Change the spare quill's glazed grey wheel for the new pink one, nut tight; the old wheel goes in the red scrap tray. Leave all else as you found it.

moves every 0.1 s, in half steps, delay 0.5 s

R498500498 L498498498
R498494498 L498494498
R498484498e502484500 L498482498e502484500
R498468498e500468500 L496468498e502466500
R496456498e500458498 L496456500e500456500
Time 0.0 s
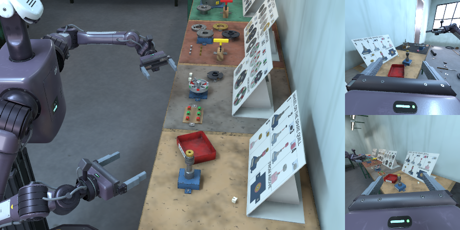C535 R470696472571508570570499428110e362729449 L487706623538507408408511462110e380688672

R496448498e506458494 L496446500e500458500
R498452500e506460496 L496450498e502460500
R498460500e502460500 L498460498e502460500
R498460498e500460500 L498458498e502458500
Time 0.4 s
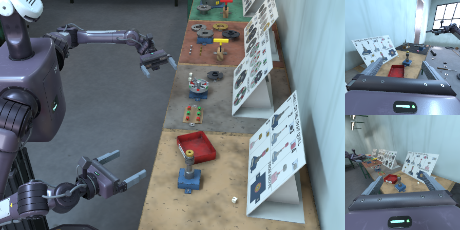C535 R470693472571508570570499428110e363728449 L488704623538507408408510462110e380687672

R498460498e500460500 L498458498e502458500
R498460498e500460500 L496460498e502458500
R498458498e502458498 L496456498e502458500
R498458498e502458498 L498456498e502458500
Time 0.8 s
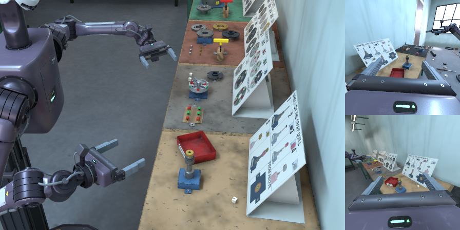C535 R470683472571508570570499428110e363719448 L487693623538507408408510463110e380677672

R496464498e498460502 L498464498e502458500
R498480498e494468506 L498480498e502466500
R498494500
hold
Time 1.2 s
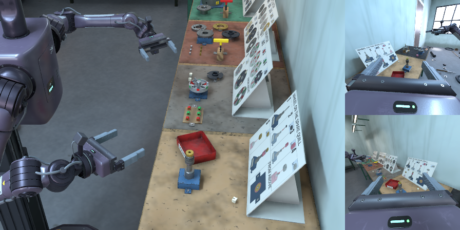C535 R470674472571508570570499428110e363710449 L487684623538507408408510462110e380668672

hold
hold
hold
B503502498
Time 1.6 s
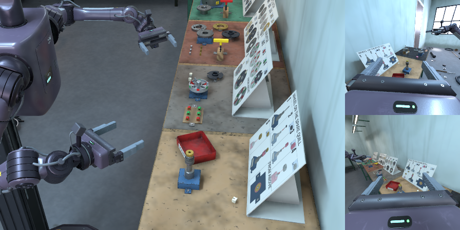C535 R470668472571508570570499428110e362701449 L487678623538507408408511462110e380660672

B512507493
B525515486
B536523479
L513506509 B542527475
B544527474
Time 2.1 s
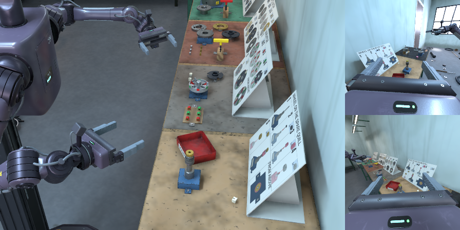C535 R470668472571508570570499428110e362701449 L488678623538507408408511462110e380660672

B539523477
B529517483
B515509491
hold
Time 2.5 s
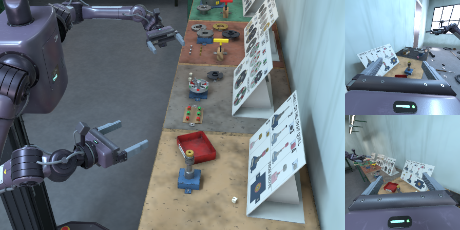C535 R475668473574507567567499426110e368701455 L499677623535507407407511466110e395660677

hold
hold
hold
hold
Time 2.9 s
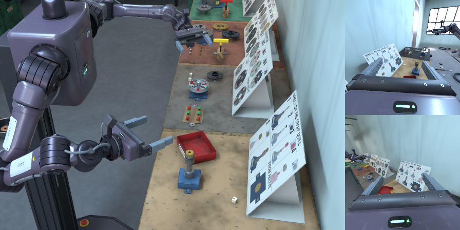C535 R491668478578508562562499421110e379701465 L525679626528507404404510473110e421660685

hold
hold
hold
hold
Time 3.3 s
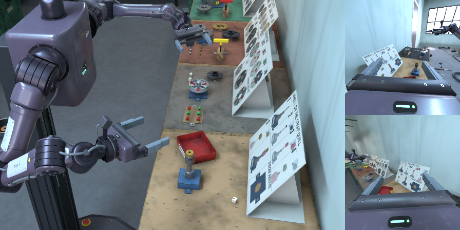C535 R488668476579507561561499421110e379701466 L522677624528507404404511473110e422660685

hold
hold
Le506514496
Le507526492
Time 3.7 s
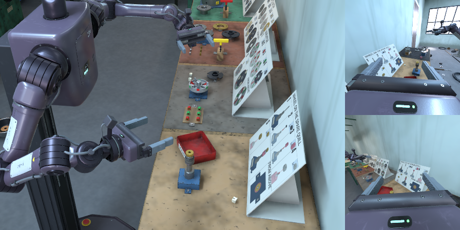C535 R491668477579508561561499421110e380701466 L525679625528507404404510473110e423660685

Le509528491
L496498498500500500460e509524491
L495504484506500502460e506514494
L494510468512500503460e504504498
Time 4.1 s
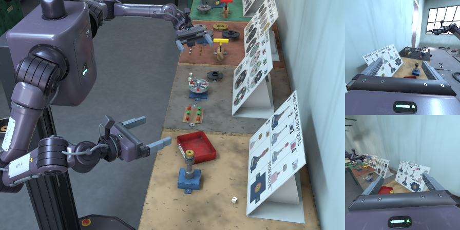C535 R490668477579508561561499421110e380701466 L524678624528507404404511473110e423660685

L493518448520500505500e506496502
L492528430529500508460e510490503
L491532420535500510470e518482505
L491532416535500510500
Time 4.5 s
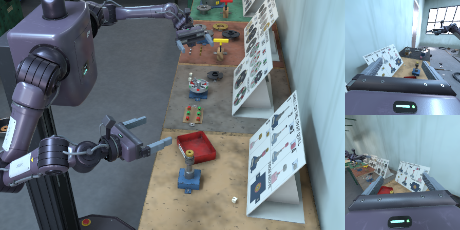C535 R490668477579508561561499421110e380701466 L524678624528507404404510473110e424666683

L489528425533500510500
L490526435529500508500
L490524440526498506500e544494493
L492524442526498506500e551528481
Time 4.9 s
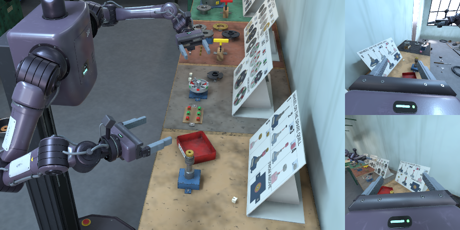C535 R490668477579508561561499421110e380701466 L523683614527522406404510475075e425665683

L490524440527500508500e562544470
L490526435529500508500
L489528427533500510500
L489530421535500510500e604522433
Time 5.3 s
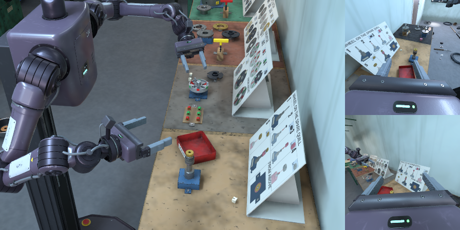C535 R490668477579508561561499421110e380701466 L521690597524546415403509478060e433658684

L489530419535500510500e610492429
L489528421535500510500e609472423
L489528421535500510500e609458411
L487528423537500510500e602448399
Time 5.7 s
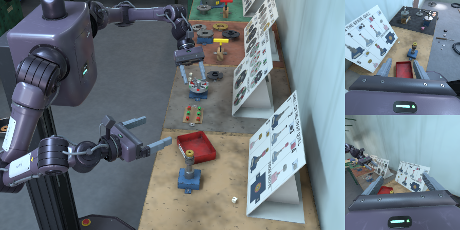C535 R490668477579508561561499421110e380701466 L520696584522564426403508479060e446666678

L487528423537500510500e593434386
L487528423535500510500e578428375
L487528425535500510500e562428362
L487528427535500510500e543422353
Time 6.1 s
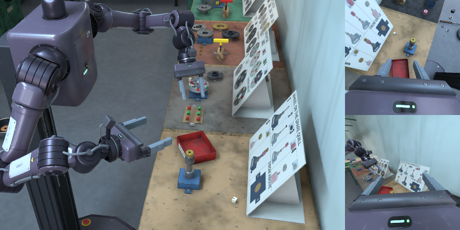C535 R490668476579508561561499421110e380701466 L518703566515582445402506481060e469666662

Re502498496 L487530427535500510500e522428340
Re504500496 L488538437529500508500e503448354
L491550458520500505500e491474392
L495550480510500501500e490490435
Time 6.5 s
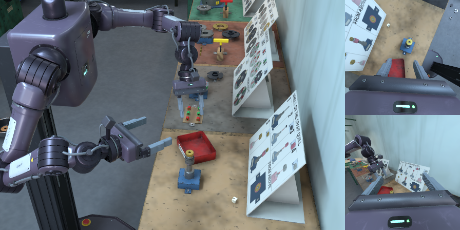C535 R490668476579508561561499421110e380701466 L515710548508595470402503482060e489653638

L496538496e494498470
L498522504
hold
hold
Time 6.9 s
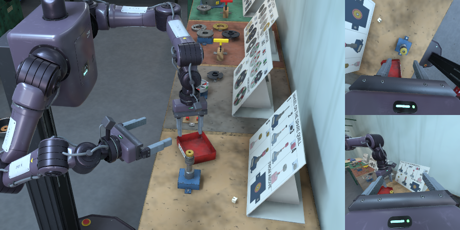C535 R490668476579508561561500421110e380701466 L513717532501600495402500482060e494638605

hold
L496500500
hold
hold
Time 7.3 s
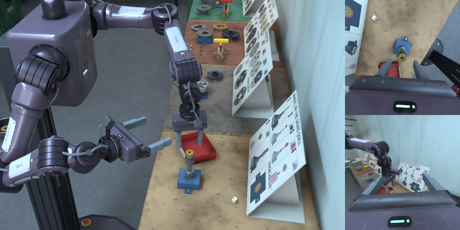C535 R490668476579508561561499421110e380701466 L513726529500600500402500482060e493637597

L496498506
L496498506
hold
hold
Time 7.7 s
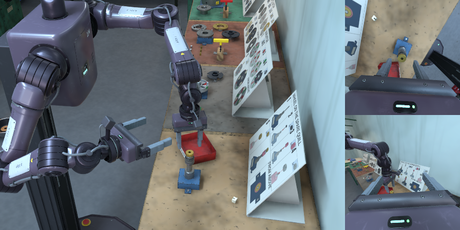C535 R490668476579508561561499421110e379701466 L513726529500600500402500482060e493637597

L498512504500500500482e498498492
L500528504e497498488
L500536504e497500486
L500534504e495498482
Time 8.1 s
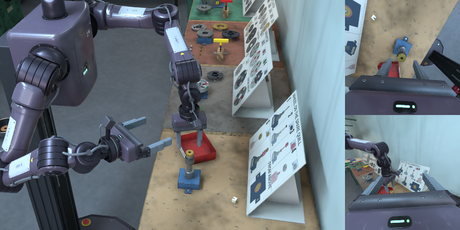C535 R490668476579508561561499421110e380701466 L513727529500600500402500482060e493637598

L498528504e497506488
L498520502e500510492
L496512502
hold
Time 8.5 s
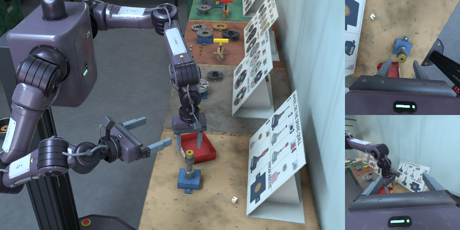C535 R490668476579508561561499421110e380702466 L513730530500600500402500482060e493637597

hold
L498498502500500500460
L498498502500500502460
L498498504500500500460
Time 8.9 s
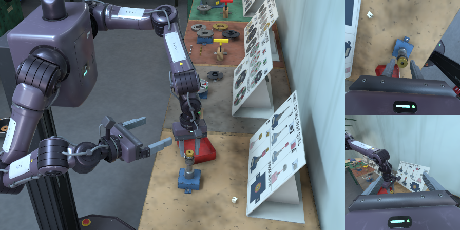C535 R490668476579508561561499421110e380701466 L513736530500600500402500482042e492638595

hold
L498498502500500500460
hold
L496498502500494500500
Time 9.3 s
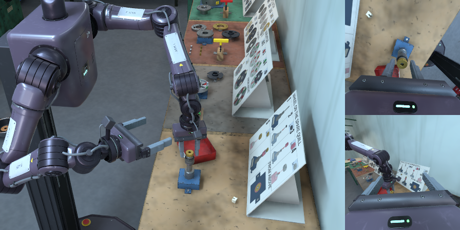C535 R490668476579508561561499421110e380701466 L513737530500600500402500482042e492638595

L496498502500456500500
L496498502500416500500
L498498502500398500500e500514498
L498498502500394500500e500502494
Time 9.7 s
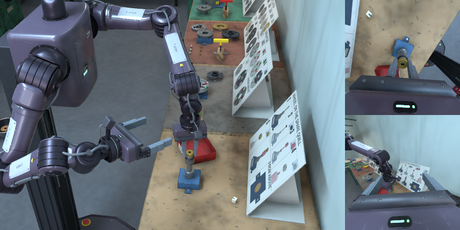C535 R490668476579508561561499421110e380701466 L513737530500600500402500482026e492638595

L498498502500396500500e500498494
L498498502500396500500e500496494
L498498502500396500500e500496494
L498498504500396500500e500502498
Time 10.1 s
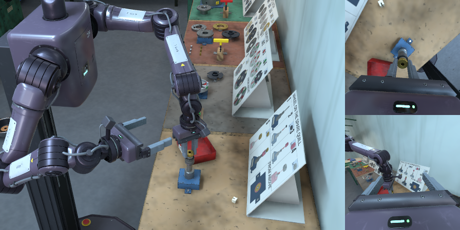C535 R490668476579508561561499421110e380701466 L513737530500600500417500444026e492640595

L498498504500396500500e500502498
L498498504500396500500e502502496
L498498506502396500500e500502492
L498498506502396500500e496500494
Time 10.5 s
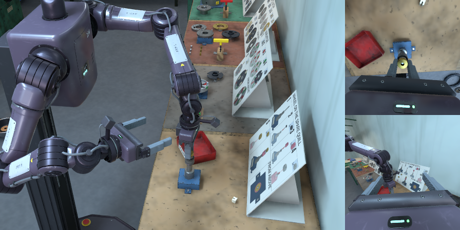C535 R490668476579508561561499421110e380701466 L513737530499600500483500402026e492640595

L498498506500396500500e500502498
L498498506502396500500e501500492
Re504500496 L498498506502396500500e498500492
L497498508500396500500e502504498
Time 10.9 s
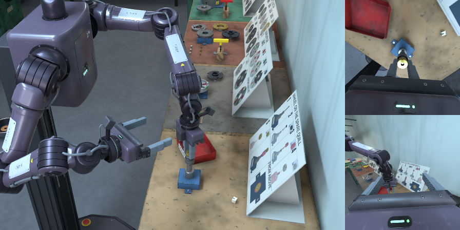C535 R490668476579508561561499421110e380701466 L513737529500600500558500418026e492640596

L497498508500396500500e502500496
L497498508502396502500e499502490
L495498508502396502500e500506492
L494498506502396500500e498512496
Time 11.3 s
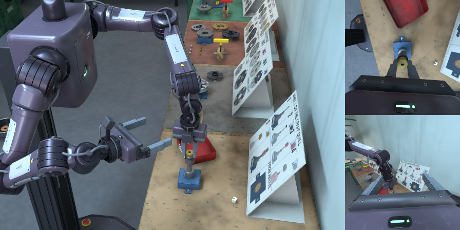C535 R490669476579508561561500421110e380702466 L513737529500600500599500484026e492640595

Re504498494 L494498506500396502500
L494498506500404502500
L494498506502440500500
L492498506500478500500
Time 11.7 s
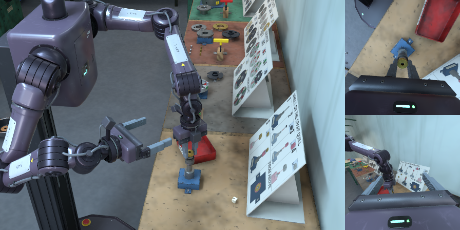C535 R490668476579508561561500421110e380701466 L514737529500600500581500559026e492640595

hold
hold
L492498504500502502511
hold
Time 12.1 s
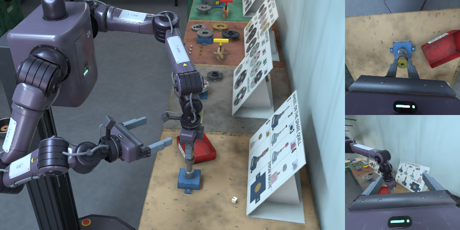C535 R490668476579508561561499421110e380701466 L514737529500600500521500598026e492643597

hold
L494498504
L498498502500508500500
L500500502500546500500
L500498500500588500500e499466482
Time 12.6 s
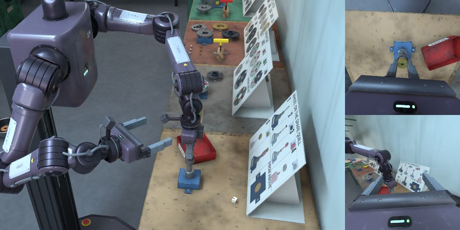C535 R490668476579508561561499421110e380701466 L514737529500600500516500599026e493644597

L498498502500606500500e497452480
L496498502500610500500
L496498502500610500500
L498498502498610500500
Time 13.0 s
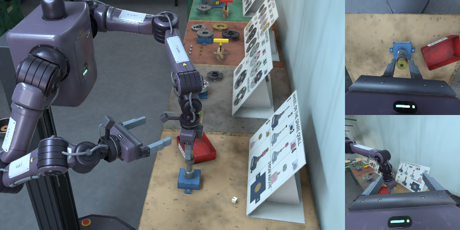C535 R490668476579508561561499421110e380701466 L513737530500600500524500597037e492644597

L498498504498608500500
L498498504500608500500
L498498502500610500500
L496498500500610500500
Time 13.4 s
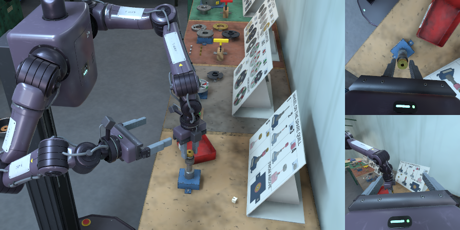C535 R490668476579508561561499421110e380701466 L513737529500600500586500550037e492636594

L498498502500608500500e495490490
L498498502498608500500e500504498
L500498504498608500500e502508504
L498498504498608498500e500502498
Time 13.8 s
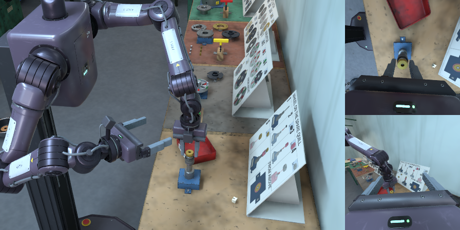C535 R490668476579508561561499421110e380701466 L513737530499600500595501470037e491631592

L498498502500610498500e498498492
L496498502500610500500e497502490
L498498502500610500500e500504496
L500498502498610500500e500504498
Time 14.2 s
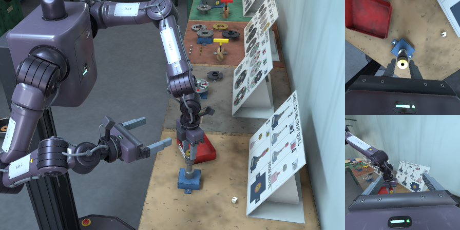C535 R490668476579508561561499421110e380701466 L513737529499600500542501409037e490628590

L498500502498608500500e500504498
L498500504500608500500e500504498
L498498502500610500500e500504496
L498498500500610500500e500504498
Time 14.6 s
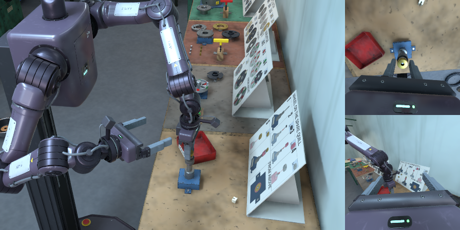C535 R490668476579508561561499421110e380701466 L513737530500600501461500408037e490627590

L496498502500608500500e500504498
L496498502500610500500e500504498
L498498502498610500500e498498492
L498500502500608500500e495492490
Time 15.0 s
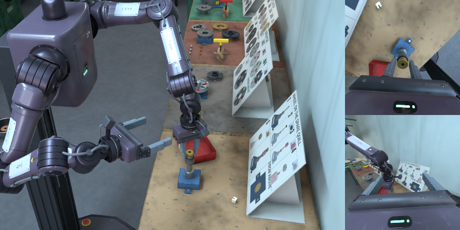C535 R490668476579508561561499421110e380701466 L513737530500600500405500467037e490628590

L498498502500608500500
L498498502500602500500
L498498504500564500500
hold
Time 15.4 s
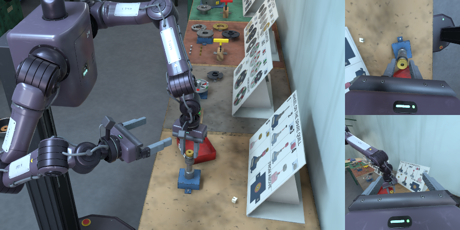C535 R490668476579508561561499421110e380701466 L513737529500600500413500548037e490628590

hold
L498498502500500500463
hold
hold
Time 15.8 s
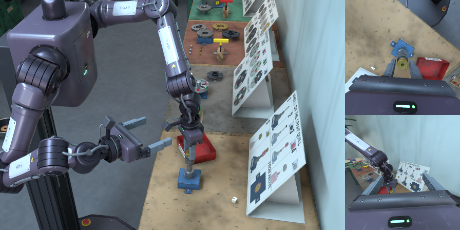C535 R490668476579508561561499421110e380701466 L513737529500600500471500596037e488624587

hold
hold
hold
L498498502498492500500
L498498502498454500500
